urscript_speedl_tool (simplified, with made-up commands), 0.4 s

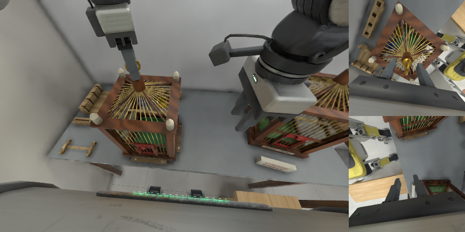R 148 218 147, 1 100 0, 9 0 100, 34. L -102 167 266, 0 100 0, 30 0 -96, 52. Base. Head 4 55. Camera 551, 0 82 58, 100 0 0

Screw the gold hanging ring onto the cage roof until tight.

right: speedl(in_tool([0.000, 0.000, 0.000, 0.00, 0.00, 0.00]), a=5)
right: rq_move(176)
left: speedl(in_tool([0.000, 0.000, -0.050, 0.00, 0.00, 0.00]), a=5)
left: rq_move(133)
set_base([0.000, 0.000, 0.000])
set_head([0.00, 0.00])
